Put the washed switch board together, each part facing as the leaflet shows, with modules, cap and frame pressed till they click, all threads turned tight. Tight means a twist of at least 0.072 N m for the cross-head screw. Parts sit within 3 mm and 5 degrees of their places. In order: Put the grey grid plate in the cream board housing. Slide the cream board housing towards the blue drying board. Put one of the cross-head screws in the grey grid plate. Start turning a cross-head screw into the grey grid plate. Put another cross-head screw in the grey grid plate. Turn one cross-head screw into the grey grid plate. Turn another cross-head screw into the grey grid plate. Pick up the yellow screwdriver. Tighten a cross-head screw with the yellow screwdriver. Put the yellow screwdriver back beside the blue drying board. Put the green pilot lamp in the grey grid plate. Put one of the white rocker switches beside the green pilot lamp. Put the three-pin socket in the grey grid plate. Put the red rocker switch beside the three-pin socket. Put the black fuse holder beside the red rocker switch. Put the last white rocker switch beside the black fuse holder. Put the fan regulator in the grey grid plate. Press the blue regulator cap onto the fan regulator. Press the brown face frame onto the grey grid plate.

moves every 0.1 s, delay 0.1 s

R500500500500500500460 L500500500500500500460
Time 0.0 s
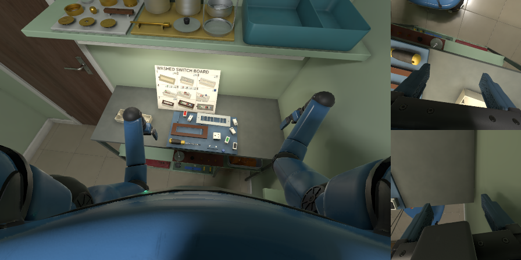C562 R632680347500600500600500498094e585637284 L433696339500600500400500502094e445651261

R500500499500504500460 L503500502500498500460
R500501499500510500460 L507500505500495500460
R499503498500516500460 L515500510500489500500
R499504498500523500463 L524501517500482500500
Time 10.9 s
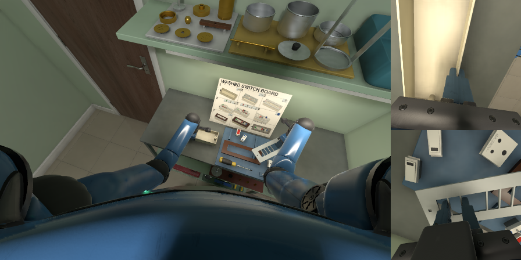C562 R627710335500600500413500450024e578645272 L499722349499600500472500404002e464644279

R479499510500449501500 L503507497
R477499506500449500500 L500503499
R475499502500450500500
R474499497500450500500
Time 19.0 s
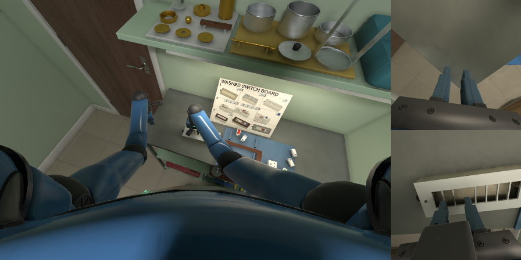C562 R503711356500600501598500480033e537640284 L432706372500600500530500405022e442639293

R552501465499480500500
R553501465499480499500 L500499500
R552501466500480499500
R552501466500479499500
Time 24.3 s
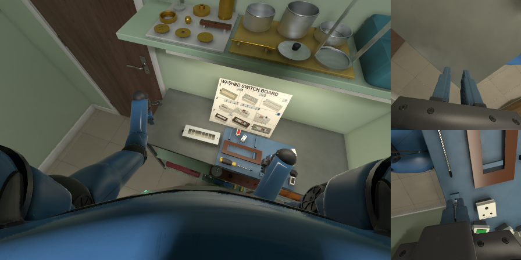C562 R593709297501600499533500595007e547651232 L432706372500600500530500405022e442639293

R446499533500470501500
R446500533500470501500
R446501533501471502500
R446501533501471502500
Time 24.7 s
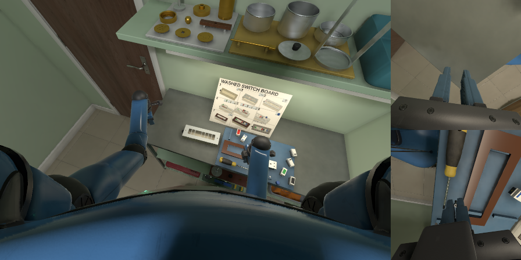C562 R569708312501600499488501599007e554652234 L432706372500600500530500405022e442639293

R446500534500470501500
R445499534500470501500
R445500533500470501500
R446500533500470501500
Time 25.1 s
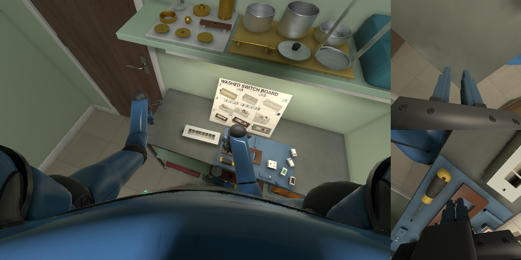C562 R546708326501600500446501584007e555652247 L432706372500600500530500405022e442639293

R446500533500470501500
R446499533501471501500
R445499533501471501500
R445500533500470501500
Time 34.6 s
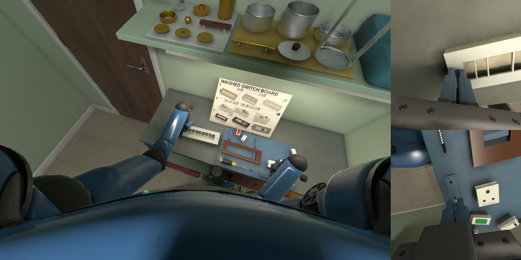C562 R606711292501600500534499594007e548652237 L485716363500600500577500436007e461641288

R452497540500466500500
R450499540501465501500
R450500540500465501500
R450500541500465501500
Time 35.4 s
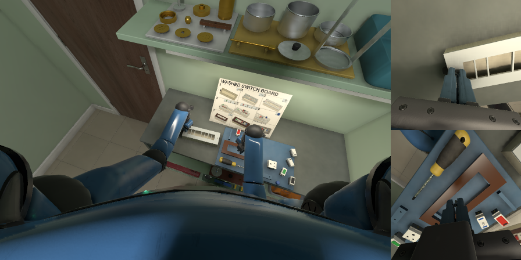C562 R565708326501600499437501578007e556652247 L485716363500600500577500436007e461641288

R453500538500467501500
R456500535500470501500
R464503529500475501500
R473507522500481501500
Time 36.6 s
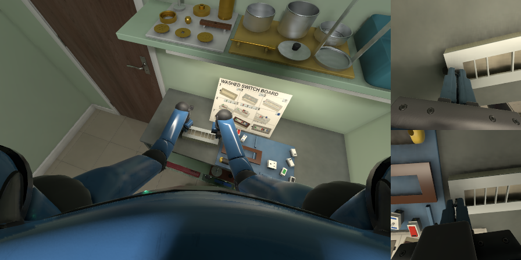C562 R536712349501600500402500520007e551648270 L485716363500600500577500436007e461641288

R499505500500500501500
R500504500
hold
hold
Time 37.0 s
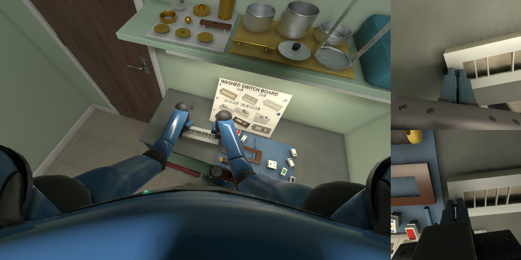C562 R536714348500600500402500520007e551648270 L485716363500600500577500436007e461641288

hold
R500502500
R500504500
R500504501
R500503501
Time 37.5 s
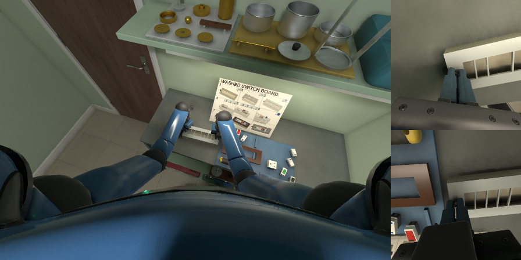C562 R536716348500600500402500520007e551648270 L485716363500600500577500436007e461641288

hold
hold
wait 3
R500500500500501500500 L500500500500502500500
R500500500500509500500 L500500500500509500500
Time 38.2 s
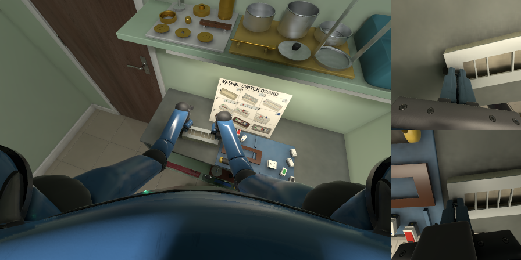C562 R536716349500600500402500520007e551648271 L485716363500600500577500436007e461641289

R500500500500519500500 L500500500500519500500
R500501500500536500500 L500500500500536501500
R500501500500550500500 L500500500500550501500
R500501500500556500500 L500500500500556500500
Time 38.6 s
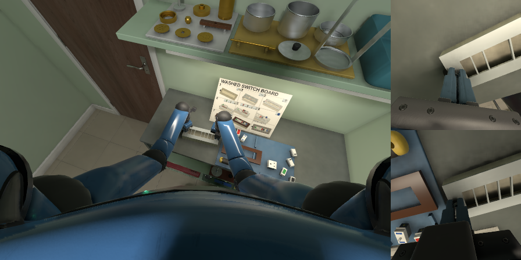C562 R536716349500600500413500550008e551648270 L485716363500600500553500415007e461641289

R500501500499558500500 L500500500500558500500
R500501500499558500500 L500500500500558500500
R500501500500558500500 L500500500500558500500
R500501500500558500500 L500500500500558500500
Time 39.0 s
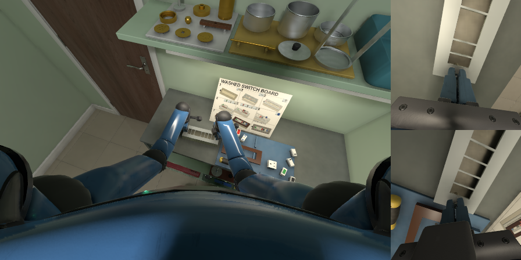C562 R536716349500600500483500599008e551648271 L485716363500600500469500405007e461641288

R500501500500558500500 L500500500500558500500
R500501500500557500500 L500500500500557500500
R500501500500558500500 L500500500500558500500
R500501500500558500500 L500500500500558500500
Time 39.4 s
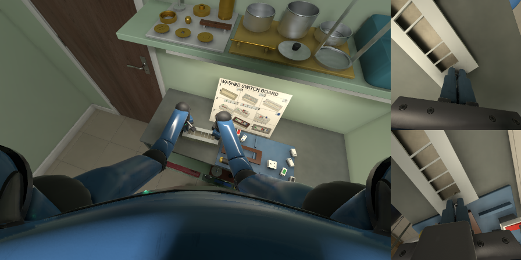C562 R536716349500600500566500575008e551648271 L485716363500600500407500465007e461641288

R500500500500558500500 L500500501500558500500
R500501500500558500500 L500500501500558500500
R500501500500558500500 L500500500500558500500
R500500500500557500500 L500500500501557500500
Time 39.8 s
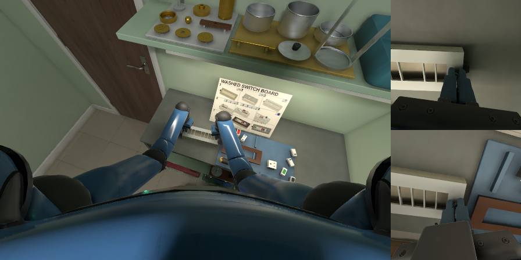C562 R536716349500600500600500496008e550648271 L485716363500600500414500551007e461640289

R500500500500558500500 L500500500501558500500
R500501500500558500500 L500500500500558500500
R500501500500558500500 L501500500500558501500
R500500500500558500500 L501500499500558500500
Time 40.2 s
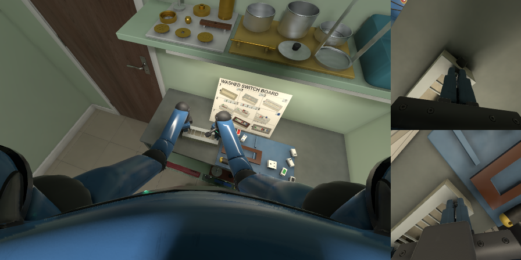C562 R536716349500600500560500420008e550648271 L485716363500600500485500599007e461640289

R500500500500558500500 L501500499500558500500
R499500500500557500500 L500500500500557500500
R499500500501557500500 L500500500500557500500
R499500500501558500500 L500500500500558500500
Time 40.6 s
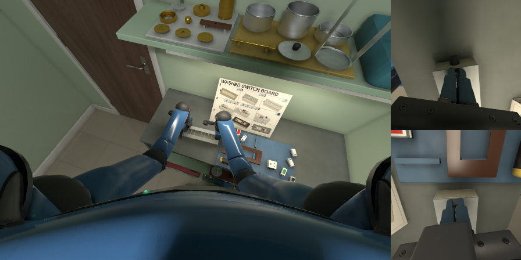C562 R536716349500600499476500403008e550648271 L485716363500600500567500574007e461640289

R500500500500554500500 L500500499500554500500
R500500500500533500500 L500500499500533500500
R500500500500511500500 L500500500500511500500
hold
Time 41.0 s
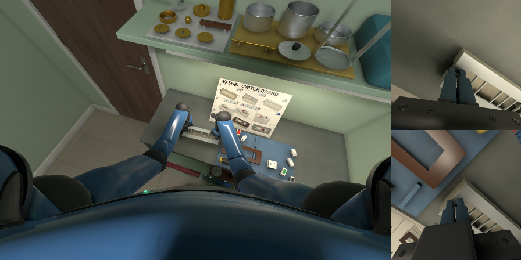C562 R536716348500600500417500444008e550648271 L485716363500600500599500511007e461641288

hold
R499500500500500500510 L500500500500500500510
R499500500500500500507 L500500500500500500508
hold
hold
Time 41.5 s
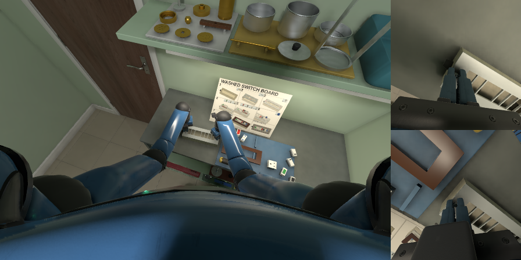C562 R536716349500600500416500445014e550648271 L485716363500600500600500509017e461640289

R500500500500498500500 L500500500500498500500
R500500500500491500500 L500500500500491500500
R501500500500481500500 L500500500500481500500
R501500500500465500500 L500500500500464500500
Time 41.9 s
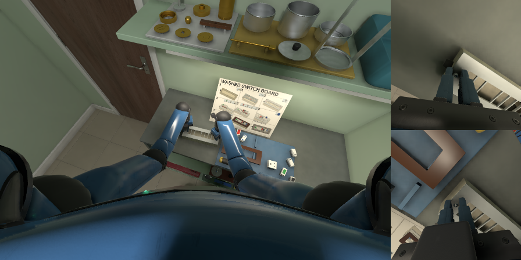C562 R536717349500600500420500440015e550648271 L485717363500600500599500515015e461640289

R500500500500450500500 L500499500500450500500
R500499500500443500500 L500499500500444500500
R500499500500442500500 L500500499500442500500
R500500499500442500500 L500500499500442500500
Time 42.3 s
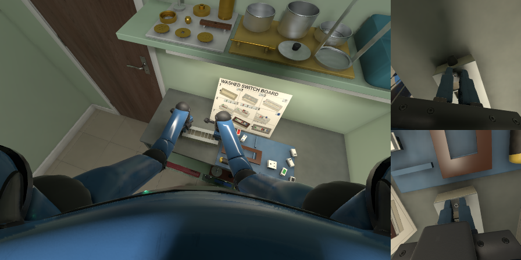C562 R536717349501600500477500403015e550648271 L485717363500600500567500574015e461640289

R500500499500442500500 L500500500500443500500
R500500500500443500500 L500500500500443500500
R500500500500443500500 L500499500500442500500
R500500500500442500500 L500499500500442500500
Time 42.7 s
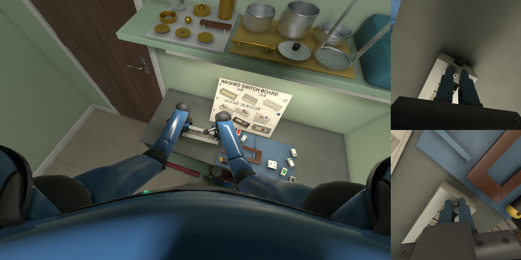C562 R536717349500600500561500420015e550648270 L485717363500600500484500599015e461640289

R500500500499442500500 L500500500500442500500
R500499500499442500500 L500500499500442500500
R500499500500442500500 L500500500500442500500
R500500500501443500500 L500500500500443500500
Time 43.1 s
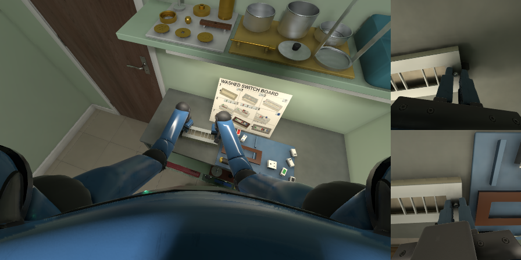C562 R536716349500600500600500509015e551648271 L485717363500600500408500540015e461640289

R500500499500443500500 L500499500500442500500
R500499499500442500500 L500499499500442500500
R500500500500442500500 L500500500500442499500
R500500500500442500500 L500500500500443499500
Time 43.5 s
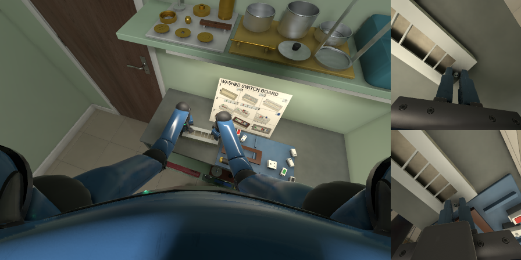C562 R536716349500600500565500576015e551648270 L485717363500600500407500463015e461640289

R500499500500442500500 L500500500500443500500
R500499500500443500500 L500500499500442500500
R500500500500442500500 L500500499500442500500
R500500500501442500500 L500500500500442500500
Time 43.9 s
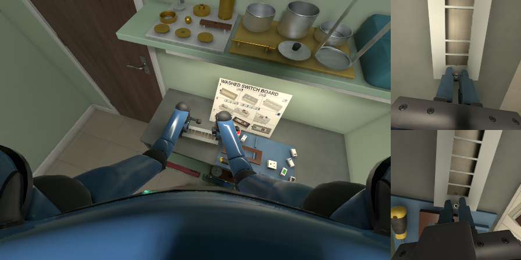C562 R536716349500600499471500596015e551648271 L485717363500600500480500402015e461641288

R500500500501443500500 L500499500500442500500
R500500499500442500500 L500499500500442500500
R500500500500446500500 L500500500500447500500
R500499500500467500500 L500500500500467500500
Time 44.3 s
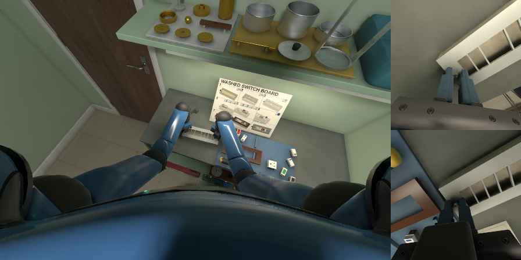C562 R536717349500600500412500548015e551648271 L485717363500600500555500417015e461640288

hold
hold
R500500500500500500500
hold
R500500500500500500485 L500500500500500500485
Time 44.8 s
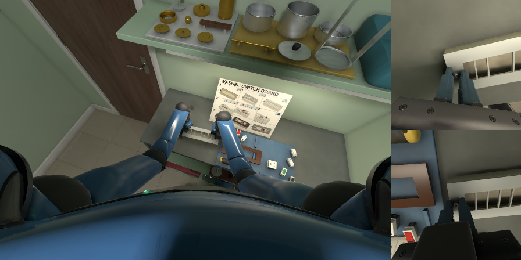C562 R536717349500600500402500520015e550648271 L485717363500600500577500436015e461640289

hold
hold
hold
hold
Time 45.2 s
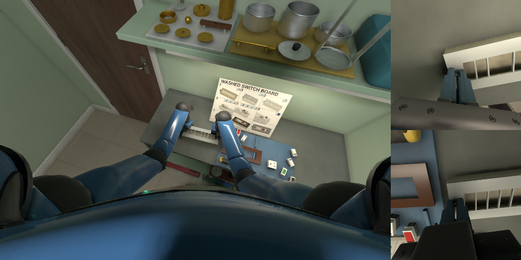C562 R536717349500600500402500520008e550648271 L485717363500600500577500436008e461640289

hold
R500499500500501500500 L500499499500501500500
R500499500500509500500 L500499499500509500500
R500500500500519500500 L500499500500519500500
R500500500500536500500 L500500500500536500500
R500500499500551500500 L500500500500551500500
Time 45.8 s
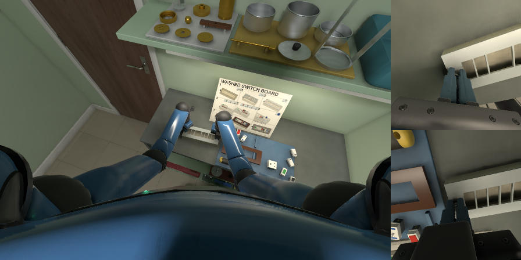C562 R536717349500600499406500534008e551648271 L485717363500600500567500425008e461640288

R500500499500556500500 L500499500500556500500
R500499500500557500500 L500499500500557500500
R500500500500558500500 L500499500500558500500
R500500500500558500500 L500500500500558500500
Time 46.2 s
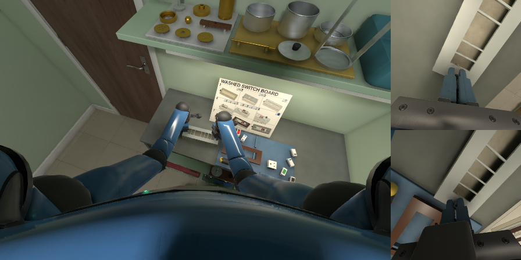C562 R536717349499600500461500592008e551648270 L485717363500600500490500400008e461640289

R500500499500557500500 L500500499500557500500
R500499499500557500500 L500499499500557500500
R500499500500558500500 L500499500500558500500
R500500500500558500500 L500499500500558500500
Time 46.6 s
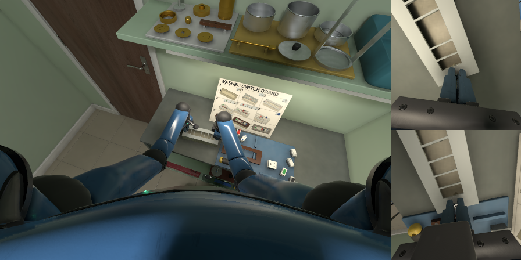C562 R536717349500600500557500582008e551648270 L485717363500600500411500454008e461640289

R500500500500558500500 L500500500500558500500
R500499500500558500500 L500500500500558500500
R499499500500558500500 L500499500500558500500
R499500500500558500500 L500499499500558500500
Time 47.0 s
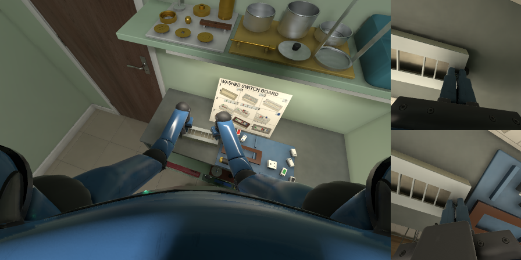C562 R536717349500600500598500518008e551648270 L485717363500600500405500530008e461640289

R500500500500558500500 L500499499500558500500
R500499500500557501500 L501500500500558500500
R500499500500557500500 L501499500500557500500
R500499500500558500500 L501499499500557500500
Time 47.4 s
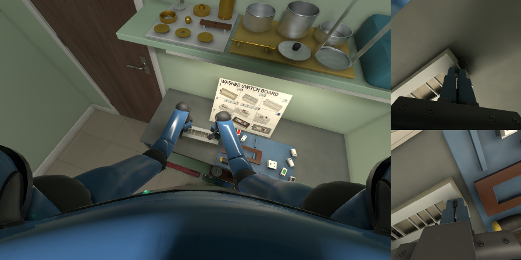C562 R536717349500600500576500435008e551648271 L485717363500600500464500593008e461640289

R499500500501558500500 L500499500500558499500
R499500500501558500500 L500500500500558499500
R499499499500558500500 L500500499500558500500
R500499499500558500500 L501499499500558500500
